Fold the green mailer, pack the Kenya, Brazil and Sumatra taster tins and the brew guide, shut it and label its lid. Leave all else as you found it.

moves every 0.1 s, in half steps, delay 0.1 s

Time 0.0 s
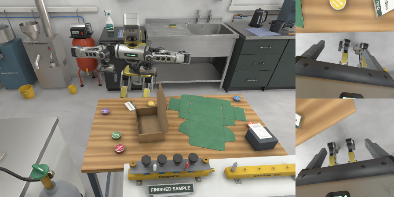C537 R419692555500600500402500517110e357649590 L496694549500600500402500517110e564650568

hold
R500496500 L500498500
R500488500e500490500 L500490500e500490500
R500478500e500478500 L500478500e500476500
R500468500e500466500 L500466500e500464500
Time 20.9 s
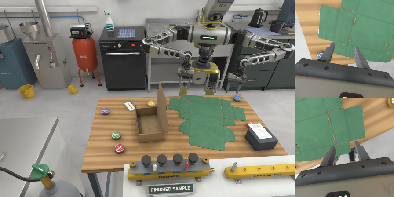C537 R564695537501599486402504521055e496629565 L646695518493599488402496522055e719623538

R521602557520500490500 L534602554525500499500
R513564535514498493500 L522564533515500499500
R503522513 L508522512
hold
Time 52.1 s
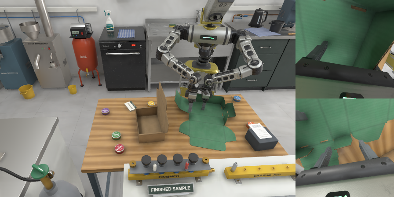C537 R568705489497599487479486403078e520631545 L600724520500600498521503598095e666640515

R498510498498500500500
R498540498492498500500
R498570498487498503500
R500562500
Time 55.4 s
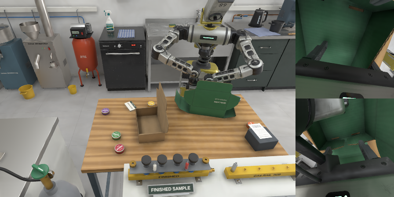C537 R574706517500600501479501402077e513631550 L600718522500600500520501598095e667637514

L517384497
L533390489e546430493
L556404475
L579422463500496500500
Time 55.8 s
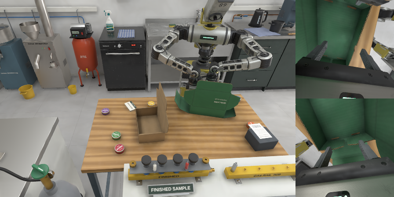C537 R574706517500600501479501402077e513631550 L607694520500600500520500598095e678623513

L595452455498472510500
L600480452496444520500
L605498448495424525500
L607506447494416529500
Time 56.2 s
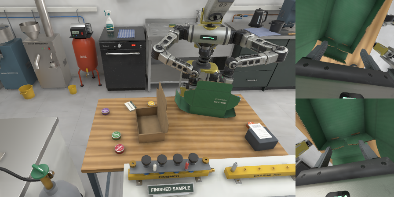C537 R574706517500600501479501402077e513631550 L629688510488599494485504599095e705621525

L607510447493412531500
L610510445493412531500
L612508444491412531500
L612508444491412531500
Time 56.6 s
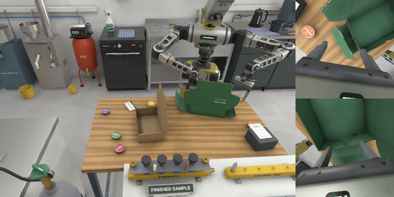C537 R574706517500600501479501402077e513631550 L652689499474594476427497569095e726621548

L614508444493412531500
L607508447494416527500
L568506467496448518500
L523502488499482506500
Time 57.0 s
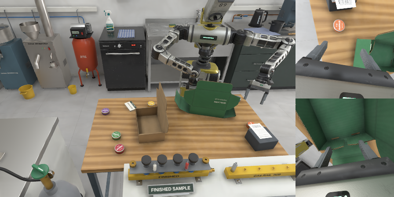C537 R574706517500600501479501402077e513631550 L673690489475587458404483521095e733619562

hold
hold
L498502498500500500500
hold
R498520500502500500471 L500522498496498501461
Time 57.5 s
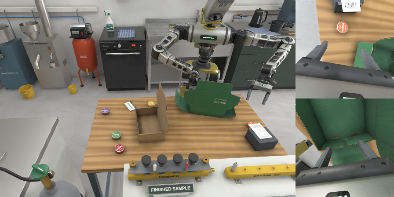C537 R574706517500600501479501402077e513631550 L673690489475587457404482520095e733619562

R499522496500500500500 L502558498491498506500
R501522496 L487574503489498512500
R500520500500498500500 L463566511491498512500
L449558512498498512500e483520462
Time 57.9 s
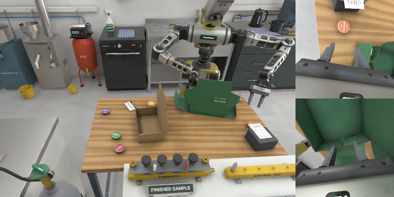C537 R574707516500600499479499402048e513631550 L671701489471583451404478520056e732622559

L451558510503500515500
L456542507504500519500
L453518509505500524500
L451494508504500527500
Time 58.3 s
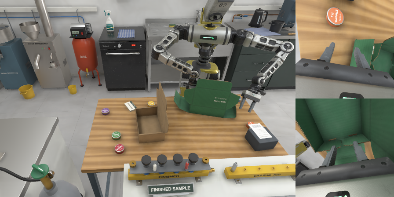C537 R574707516500600498480498402048e513631550 L661711492461579453408466519056e729627553

L452488506506500530500
L451490508507500534500
L451490508509500537500
L451490508507500534500
